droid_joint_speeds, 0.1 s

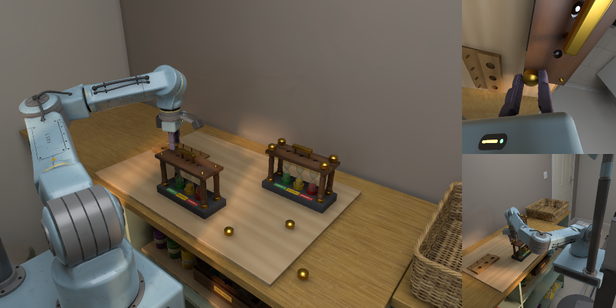R joints -78 80 -101 110 36 121 168, 464 242 166, -1 1 -100, -89 -46 0, 25. Torso joints 571. Base. Camera -135 -514 614, 67 59 -45, 65 -76 -1

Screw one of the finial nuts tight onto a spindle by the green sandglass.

[0.02, 0.00, 0.01, -0.02, 0.01, 0.02, 0.02, 0.50, 0.000, 0.000, 0.000, 0.00]
